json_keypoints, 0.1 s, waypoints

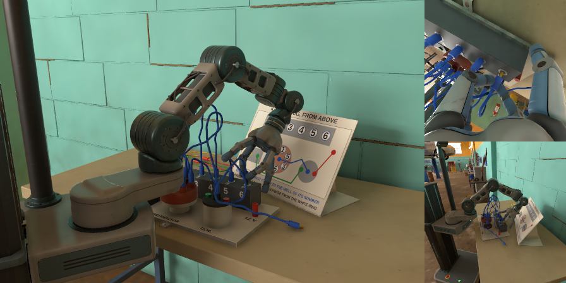R 502 104 104, -66 -14 -74, 15 -99 5, 9, tips 0 -13 155, 97 0 156, 0 14 157, -98 0 156. Base. Camera -78 -905 529, 41 87 -27, 90 -43 -2
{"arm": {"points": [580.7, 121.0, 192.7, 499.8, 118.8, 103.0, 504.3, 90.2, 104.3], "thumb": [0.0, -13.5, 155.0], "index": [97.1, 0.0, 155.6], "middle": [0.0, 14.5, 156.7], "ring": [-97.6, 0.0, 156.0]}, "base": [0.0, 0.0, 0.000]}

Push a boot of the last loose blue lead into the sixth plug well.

{"arm": {"points": [577.7, 121.3, 191.9, 504.2, 115.3, 96.7, 507.1, 95.5, 97.8], "thumb": [0.0, 2.7, 145.6], "middle": [0.0, -13.1, 138.5], "ring": [-98.2, 0.0, 155.5]}, "base": [0.2, 0.0, 0.001]}
